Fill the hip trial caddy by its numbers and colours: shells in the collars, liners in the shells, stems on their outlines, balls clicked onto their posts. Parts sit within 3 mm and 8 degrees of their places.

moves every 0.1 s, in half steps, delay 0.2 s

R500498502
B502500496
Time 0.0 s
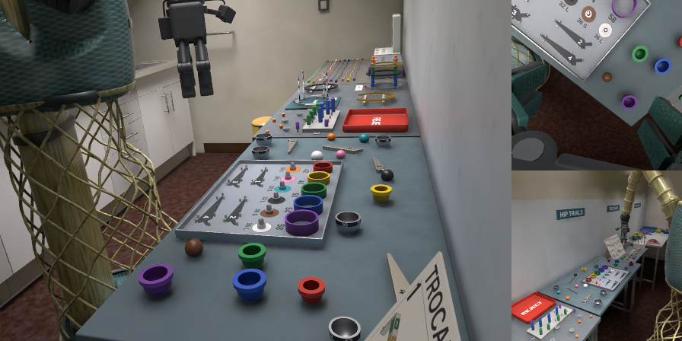C521 R470535439500600499514499401112e443373494

B506500484
R500500500 B511500469
R498502498 B516499455
R497502495 B521499443
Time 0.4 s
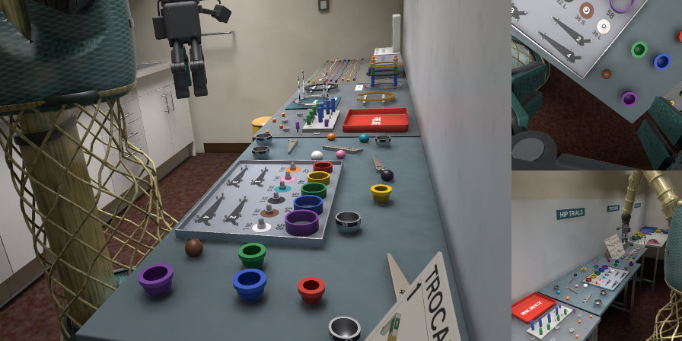C521 R466535434500600499509499400112e441373490

B524499435
B526498430
R500498502 B526498428
B525498432
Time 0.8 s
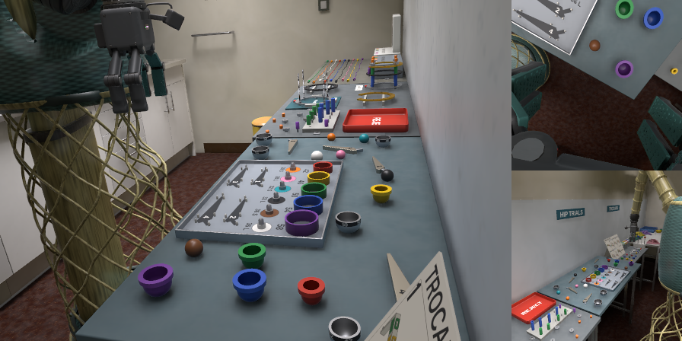C521 R447535417500600500493500400112e434373479

B523499438
B519499447
B515499458
R501498504 B510499474
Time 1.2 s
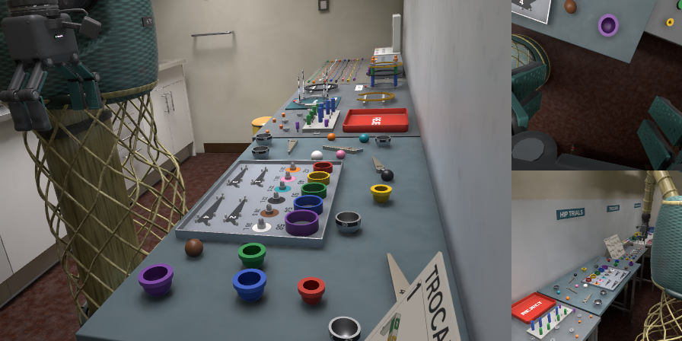C521 R421535402500600500473500404112e419373465

B504500489
R505498503
hold
hold
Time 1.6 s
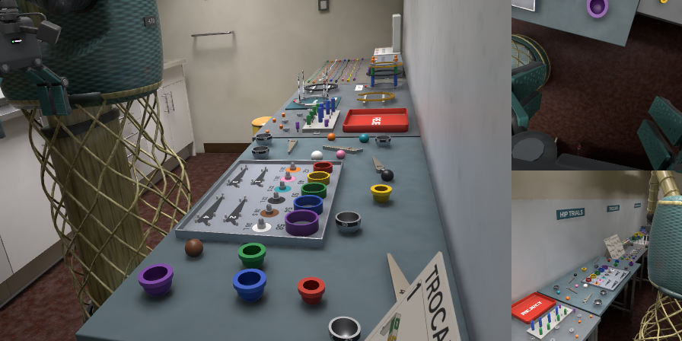C521 R412535398500600500467500406112e412373460

hold
hold
R522508494500504500460
R545520487500508500460
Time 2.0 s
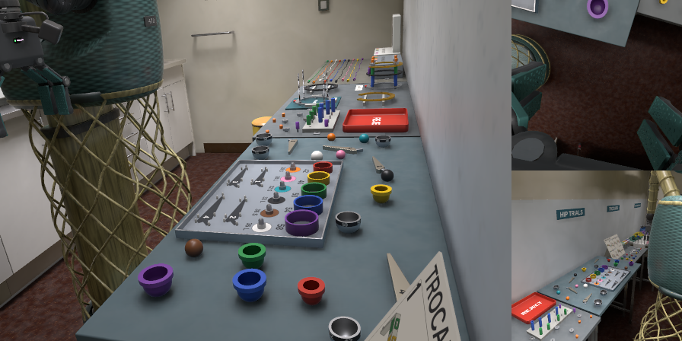C521 R412535398500600500467499406112e413373460

R570532477500514500460
R585540470500522500460
R594544468500530500500e587558491
R596544470500534500500e593562496
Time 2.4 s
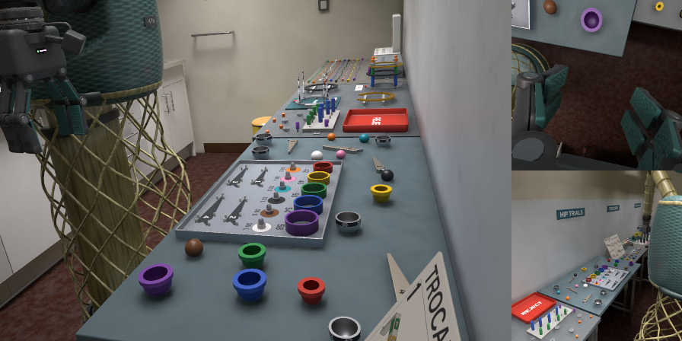C521 R423540395500600500460500409071e420378458

R596544470498536500500e588566497
R596544468498536498500e584568500
R594544468498538498500e579570503
R594544468500538498500e576574505
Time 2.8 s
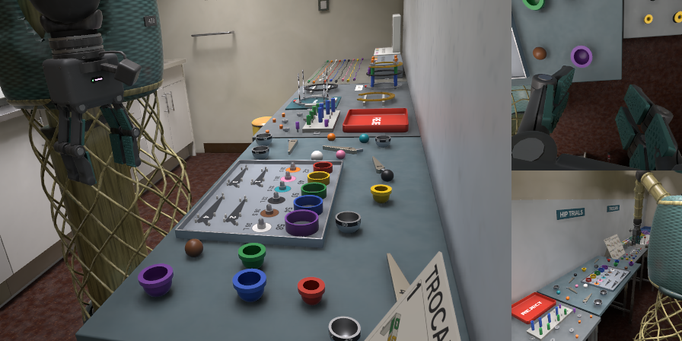C521 R444550387499600500438499422063e440392456

R594544468498538500500
R594544468498538500500
R596542468498536498500
R594542466498536498500
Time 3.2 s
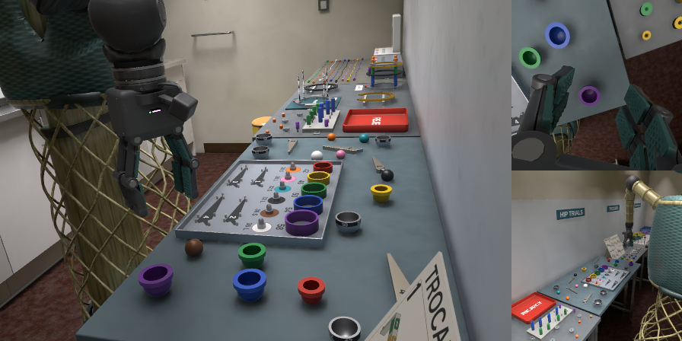C521 R465560380499600500418499442063e458409458

R592544465498538500500e555590509
R594544468498538500500e553596510
R596544468498538498500e542596504
R594542466498538498500e533596498
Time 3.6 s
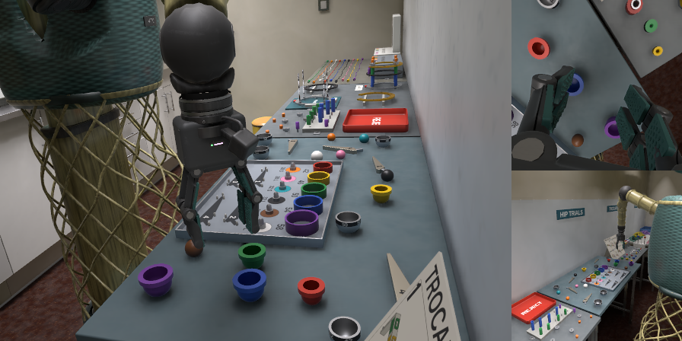C521 R488571372499600500405499470063e474433461

R592544465498536498500e526600493
R588550466498532498500e516602489
R583556470498528500500
R573556472498522500500
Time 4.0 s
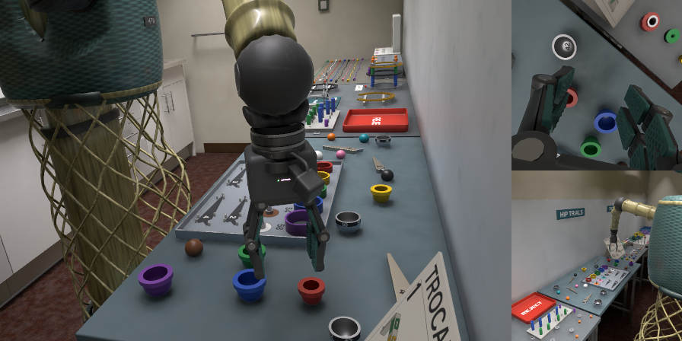C521 R506580366499600501400499493063e480449460

R549548479498512498500
R525538487498506498500
R509518494
hold
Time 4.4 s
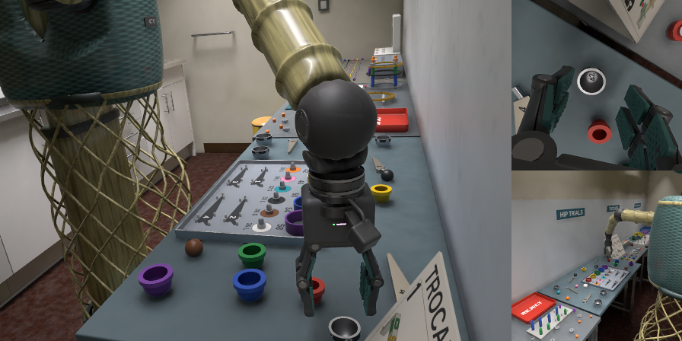C521 R520593361499600501400499507063e479474456

R500496502498500498500
hold
hold
hold
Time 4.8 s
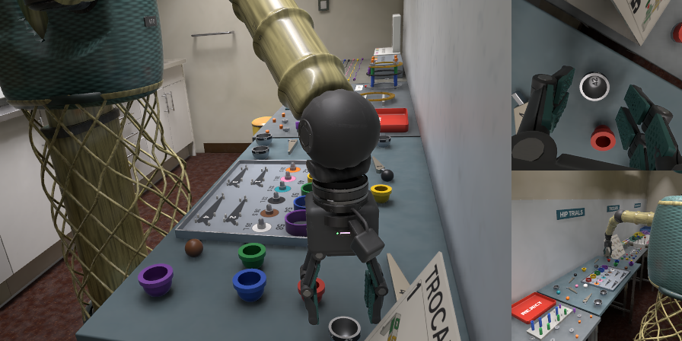C521 R520594361500600500400500508063e479474455

hold
hold
R500496500
hold
hold
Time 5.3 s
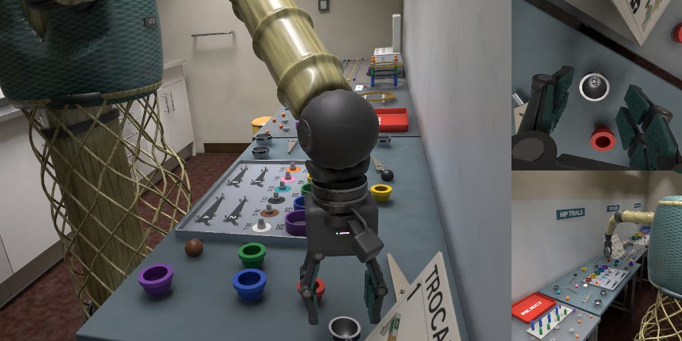C521 R520594360500600500400500507063e479474455

hold
R503518505
R505536507
R503540505
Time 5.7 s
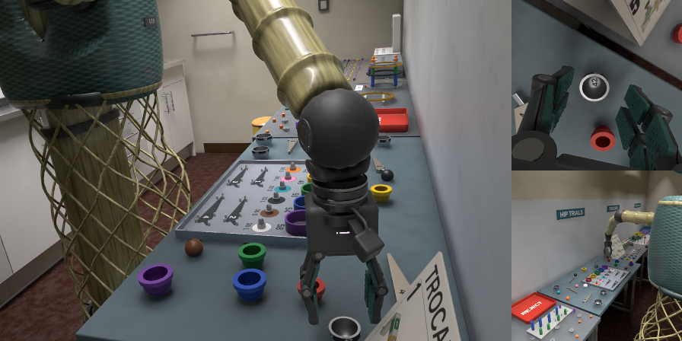C521 R520594360500600500400500507063e479474455

R502530500
R500516502
hold
hold
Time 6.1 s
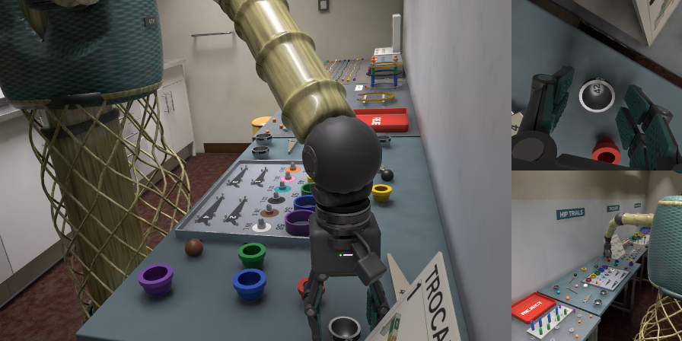C521 R521602361500600500400500507063e478480454

hold
R500500500500500500460
R500500500500500500460
R500498500500500500460
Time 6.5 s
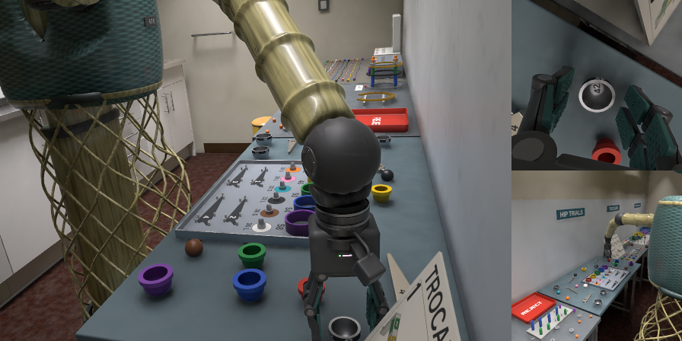C521 R521602361500600500400500507063e478480454

R500496502500500500460
R500494502500500500490
R499476504500500500490
R500456512500500500490e516458522
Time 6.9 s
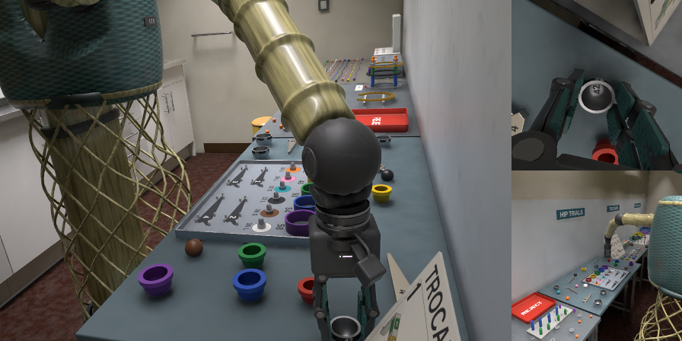C521 R521602361500600500400500507038e478481454

R506444544
R509448579
R511462600
R509480608e538438585
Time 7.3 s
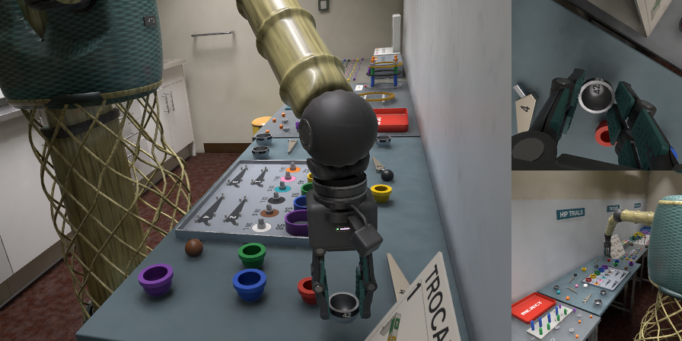C521 R522592369501600500400501507038e484467462

R509492610
R509498610
R509498610
R508500612e524466576
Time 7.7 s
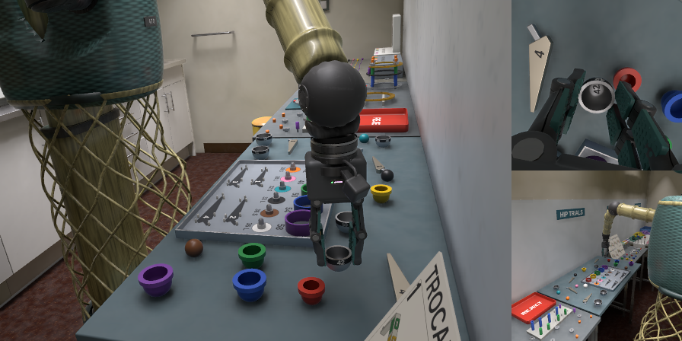C521 R523589389501600500400501508038e489457475

R509500610e521470578
R511500610e519472579
R509500608
R509498608
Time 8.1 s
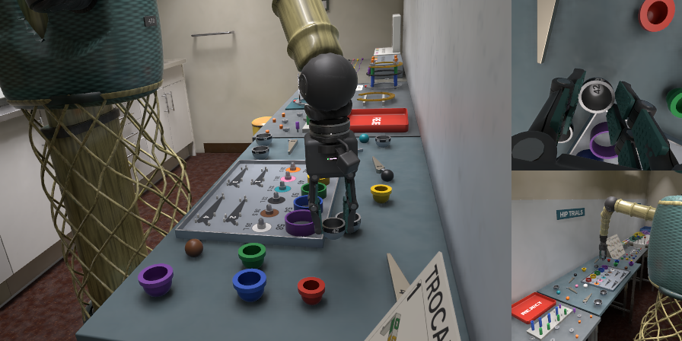C521 R525589413500600500400500507038e494448492

R509498608
R509498608
R509500608e497464555
R509500608e490454531
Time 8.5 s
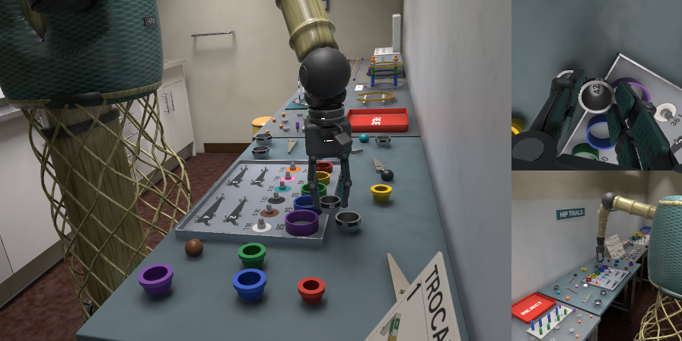C521 R528589439500600500400500508038e497440511

R507498607e488454522
R510498606e486454518
R511498608e489464522
R509498608e491468527
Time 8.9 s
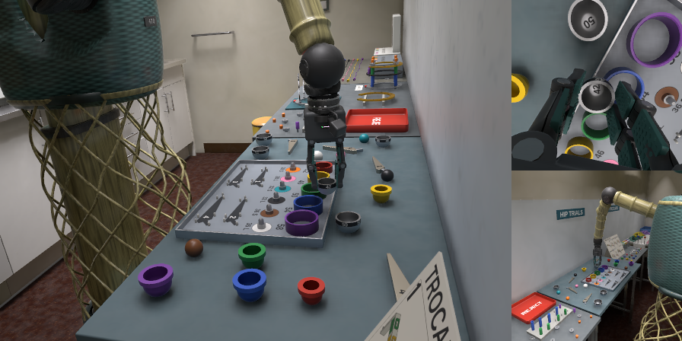C521 R530589459500600500400500508038e495433517

R507500607e492474529
R509500608e491476525
R510500606e493482523
R510502606e496486532
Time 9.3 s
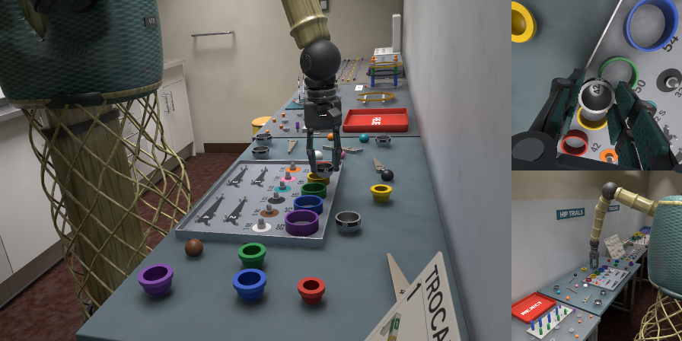C521 R532590483500600500400500508038e493426523

R508504602500500500500e498492532
R508510595e499498526
R504516570e503508517
R504518544e505512507
